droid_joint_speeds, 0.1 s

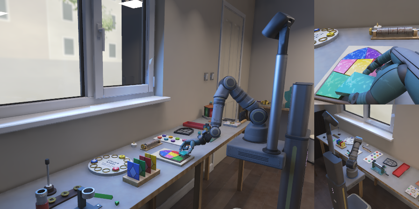R joints -19 40 32 132 17 -51 39, 359 365 43, 8 78 -62, 99 -11 -1, 25, tips 13 12 104, 13 61 105, 6 37 54. Torso joints 484. Base. Camera -244 1458 524, 58 -80 -16, -80 -59 2

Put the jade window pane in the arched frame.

[-0.02, 0.15, -0.05, -0.03, -0.08, -0.10, 0.01, 0.88, 0.000, 0.000, 0.000, 0.000, 0.000, 0.000, 0.000, 0.000, 0.000, 0.000, 0.000, 0.000, 0.00]
